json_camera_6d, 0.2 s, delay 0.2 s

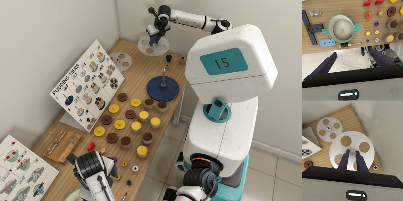R 15 -345 1411, -19 32 93, 85 -42 32, 26. L -162 322 834, -1 60 80, 38 -74 55, 128. Base. Camera 1123, 1 -60 -80
{"right": {"position": [0.015, -0.345, 1.411], "rotation": [-0.490, -0.850, 0.195, 0.851, -0.417, 0.318], "gripper": 0.026}, "left": {"position": [-0.162, 0.322, 0.834], "rotation": [-0.924, -0.310, 0.225, 0.383, -0.740, 0.553], "gripper": 0.128}, "base": [0.000, 0.000, 0.000]}

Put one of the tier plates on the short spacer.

{"right": {"position": [0.041, -0.287, 1.342], "rotation": [-0.492, -0.847, 0.203, 0.851, -0.418, 0.319], "gripper": 0.001}, "left": {"position": [-0.162, 0.322, 0.833], "rotation": [-0.924, -0.310, 0.224, 0.383, -0.740, 0.553], "gripper": 0.128}, "base": [0.000, 0.000, 0.000]}
